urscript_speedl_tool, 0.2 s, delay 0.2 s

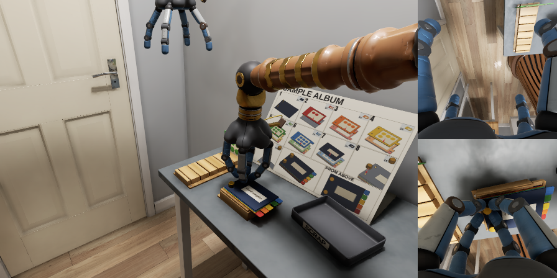R 106 430 631, 0 100 -1, -36 -1 -93, 15, tips 0 -17 179, 17 -1 180, 0 17 180, -23 0 179. L -107 104 926, 0 100 0, 97 0 -23, 195, tips 0 110 179, 110 0 179, 0 -110 179, -110 0 179. Base. Camera 496, 0 45 89, 100 0 0

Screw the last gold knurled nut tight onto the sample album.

speedl(in_tool([0.004, 0.001, -0.001, -0.01, -0.01, 1.89]), a=5) # right
rq_move(255) # right
set_thumb([0.000, 0.016, -0.011]) # right
set_index([-0.016, 0.000, -0.012]) # right
set_middle([-0.003, -0.026, -0.015]) # right
set_ring([0.021, 0.000, -0.011]) # right
speedl(in_tool([0.000, 0.000, 0.000, 0.00, 0.00, 0.00]), a=5) # left
rq_move(0) # left
set_thumb([0.000, 0.000, 0.000]) # left
set_index([0.000, 0.000, 0.000]) # left
set_middle([0.000, 0.000, 0.000]) # left
set_ring([0.000, 0.000, 0.000]) # left
set_base([0.000, 0.000, 0.00])
